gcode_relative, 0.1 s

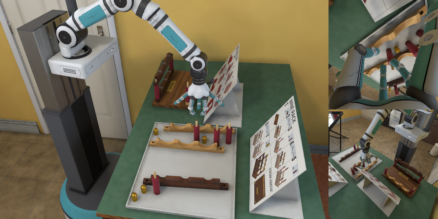R 683 19 142, 1 -8 -100, 25 -97 8, 39, tips 0 -28 146, 112 -36 130, 16 22 146, -16 22 146, -112 -37 129. Base. Camera 1048 -1117 1043, -35 72 -60, 92 38 -7

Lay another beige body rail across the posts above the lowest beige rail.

G91 G1 X-0.1 Y0.3 Z-17.3 A0.0 B0.0 C0.0 S39.6
